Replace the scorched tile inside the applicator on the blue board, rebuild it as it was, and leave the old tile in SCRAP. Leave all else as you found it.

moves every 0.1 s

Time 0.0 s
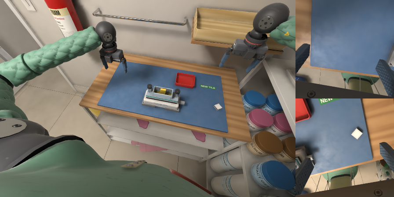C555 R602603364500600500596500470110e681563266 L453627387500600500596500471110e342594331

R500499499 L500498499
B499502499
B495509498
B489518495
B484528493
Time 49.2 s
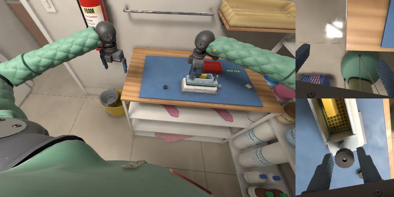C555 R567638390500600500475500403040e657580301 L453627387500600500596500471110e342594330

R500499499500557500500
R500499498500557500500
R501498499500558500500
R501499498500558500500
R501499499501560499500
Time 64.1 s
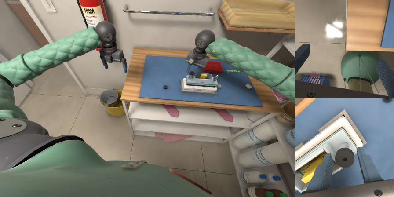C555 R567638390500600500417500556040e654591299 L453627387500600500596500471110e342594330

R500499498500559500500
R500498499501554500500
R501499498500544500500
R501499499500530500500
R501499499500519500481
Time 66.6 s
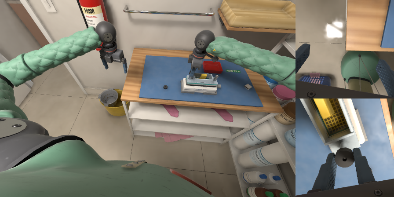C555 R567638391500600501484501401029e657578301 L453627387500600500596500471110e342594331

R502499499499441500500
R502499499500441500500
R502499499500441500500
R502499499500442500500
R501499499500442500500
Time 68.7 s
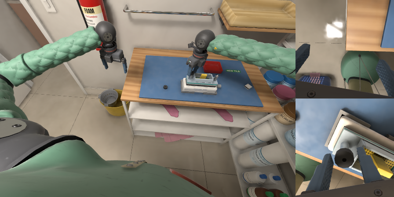C555 R567638390500600500585500553041e658569303 L453627387500600500596500471110e342594330

R501499498500550500500
R501498499500557500500
R501499499500557500500
R500499499500557500500
R500500498500557500500
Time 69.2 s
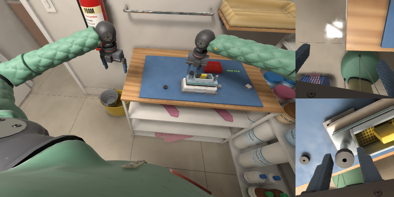C555 R567638391500600500592500461041e658572302 L453627387500600500596500471110e342594330

R500499498500557500500
R501498498500557500500
R501499498500557500500
R501499499501558500500
R500499499501557500500
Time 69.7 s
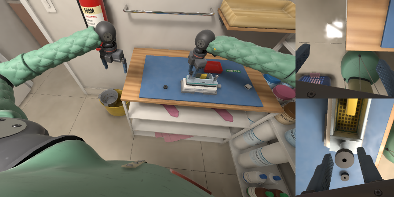C555 R567638390500600500516500401041e657577301 L453627387500600500596500471110e342594330

R500498499500557500500
R500499498500558500500
R501498499500557500500
R501499498500559500500e495512501
R501498499500558500500
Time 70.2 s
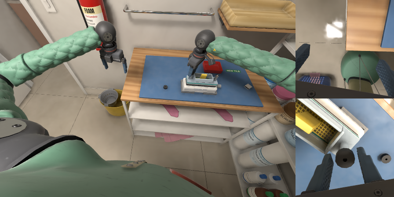C555 R567637390500600500424500435041e656582300 L453627387500600500596500471110e342594330

R500499499500557500500
R500500499500558500500
R500499499501558499500
R501498498500558499500
R500498498500558500500
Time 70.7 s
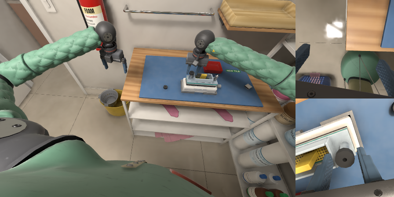C555 R567638390501600500402500522041e655589299 L453627387500600500596500471110e342594330

R501499499500557500500
R500500499500559500500e493514501
R501498499501555500500
R501499498500547500500
R501499498500534500500
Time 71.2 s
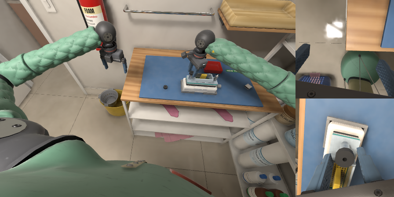C555 R567637390500600500472500596041e653595298 L453627387500600500596500471110e342594330

R500499499500521500500
R500498499500511500481
R501498499500505500500
hold
hold
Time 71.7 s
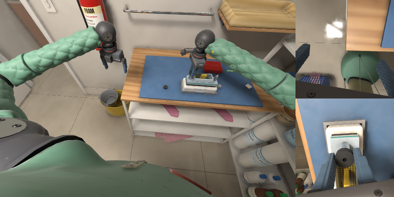C555 R567637390500600500493500600029e652597298 L453627387500600500596500471110e342594331

R501499499500489500500
R501499499500466500500
R501499499500448500490
R501499499500441500500
R501499499500442500500
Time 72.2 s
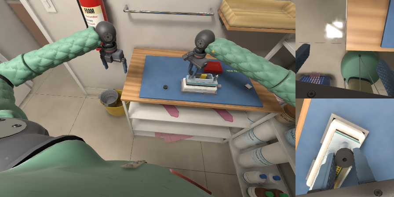C555 R567637391500600500437500578029e654593299 L453627387500600500596500471110e342594331

R501499499500443500500
R501499499500442500500
R501499499500442500500
R501499499500441500500
R501499499500442500500
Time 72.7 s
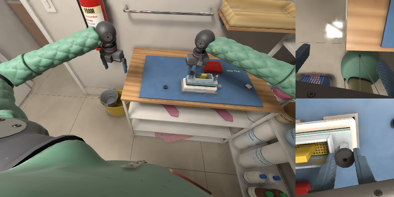C555 R567637391500600500401500488029e656586300 L453627387500600500596500471110e342594331

R501499499500442500500
R501499499500442500500e500487505
R501499499500443500500
R501499499500442500500
R501499499500442500500
